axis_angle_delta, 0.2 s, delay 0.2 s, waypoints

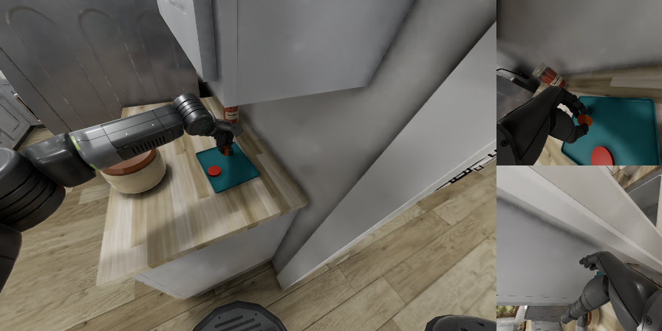R 250 -192 540, 79 61 -2, 56 -74 -37, 96, tips 15 -12 123, 21 106 124, 4 106 125, -13 107 122, -28 104 102. L 636 -88 76, 8 -5 -100, -81 58 -9, 16, tips 15 -28 124, 25 -58 126, 6 -60 125, -10 -41 59, -21 -39 54. Base. Camera 182 -26 460, 66 -22 -72, -26 -96 5

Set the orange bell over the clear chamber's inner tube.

right position: -0.1 0.0 0.0; rotation: -0.63 -0.66 -0.41 0.1
left position: 0.0 9.2 4.8; rotation: -0.45 -0.72 0.53 15.9; gripper: 0.1; thumb: 0.2 -1.5 -0.5; index: -0.2 0.7 -0.2; middle: 0.0 0.6 -0.2; ring: 0.0 -0.1 -0.2; little: 0.0 -0.1 -0.2
base: 0.0 0.0 0.0
